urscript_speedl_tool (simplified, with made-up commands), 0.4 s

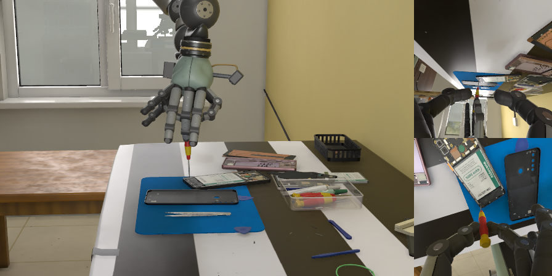R -36 252 1153, -10 99 -8, -12 -10 -99, 5, tips 0 -12 144, 23 78 145, 0 11 146, -23 78 145. L -33 263 1325, 4 71 -71, 100 0 5, 29, tips 0 24 129, 23 -102 129, 0 -23 131, -23 -103 129. Base. Camera 1051, 0 22 97, 100 0 0

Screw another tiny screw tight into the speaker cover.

right: speedl(in_tool([0.000, -0.004, 0.000, 0.19, -0.19, 2.14]), a=5)
right: rq_move(255)
right: set_thumb([0.000, -0.003, 0.001])
right: set_index([0.000, 0.000, 0.000])
right: set_middle([0.000, 0.000, 0.000])
right: set_ring([0.000, 0.000, 0.000])
left: speedl(in_tool([0.000, 0.000, 0.000, 0.00, 0.00, 0.00]), a=5)
left: rq_move(196)
left: set_thumb([0.000, 0.000, 0.000])
left: set_index([0.000, 0.000, 0.000])
left: set_middle([0.000, 0.000, 0.000])
left: set_ring([0.000, 0.000, 0.000])
set_base([0.000, 0.000, 0.000])
